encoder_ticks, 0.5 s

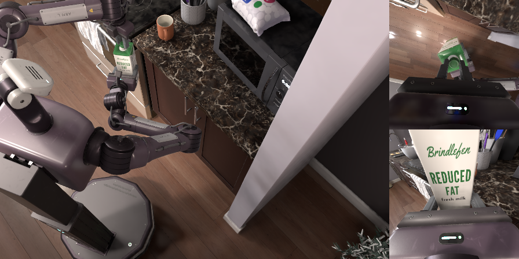R joints 52 35 -98 125 69 -59 21, 512 -16 1047, 94 23 -24, 24 -97 0, 67. L joints 139 -6 -125 69 -75 59 142, 516 -19 1197, 0 0 -100, -25 -97 0, 26. Torso joints 750. Camera -225 -568 2241, 42 14 -90, 36 -93 3
2644,2449,930,3468,2829,1381,2292,67,3630,1983,628,2830,1194,2717,3666,26,750

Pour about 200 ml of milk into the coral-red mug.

2646,2444,931,3464,2840,1376,2280,65,3652,1970,606,2817,1197,2753,3654,21,751
